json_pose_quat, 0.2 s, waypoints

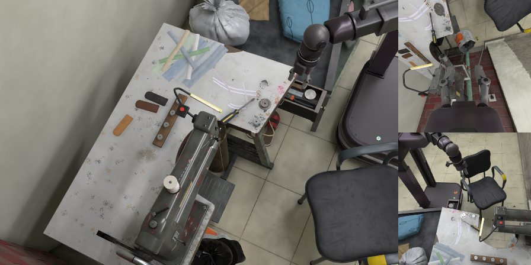R 504 -449 1116, 28 -6 -96, 22 98 0, 38. Camera 1196 -336 2449, -28 -23 -93, -43 90 -9
{"arm": {"position": [0.504, -0.449, 1.116], "rotation": [0.146, 0.108, 0.983, -0.016], "gripper": 0.038}}

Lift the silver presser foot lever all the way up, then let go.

{"arm": {"position": [0.522, -0.494, 1.125], "rotation": [0.210, 0.153, 0.966, -0.008]}}
